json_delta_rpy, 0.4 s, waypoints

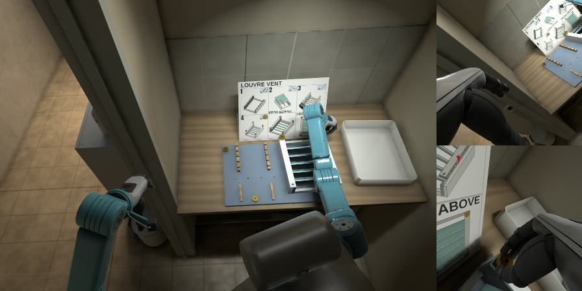R 512 -633 97, 1 0 -100, -30 -95 0, 18, tips 14 29 124, 21 61 125, 4 63 125. L 435 217 509, 0 0 -100, -82 57 0, 96, tips 15 12 123, 21 -106 124, 4 -106 125. Base. Camera 54 206 1216, 50 -29 -82, -55 -84 -4

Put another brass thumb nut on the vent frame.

{"right": {"position": {"x": -0.2, "y": -0.5, "z": -0.3}, "rotation": {"roll": -0.1, "pitch": 0.2, "yaw": -0.9}, "grip": 0.03, "thumb": {"thumb_x": 2.5, "thumb_y": 9.4, "thumb_z": -2.0}, "index": {"index_x": -1.0, "index_y": -5.5, "index_z": -1.5}, "middle": {"middle_x": -0.5, "middle_y": -4.0, "middle_z": -1.6}}, "left": {"position": {"x": 0.0, "y": -0.5, "z": 0.1}, "rotation": {"roll": 0.2, "pitch": -0.2, "yaw": 0.1}}, "base": {"forward": 0.3, "left": 0.4, "turn_left": 0.0}}
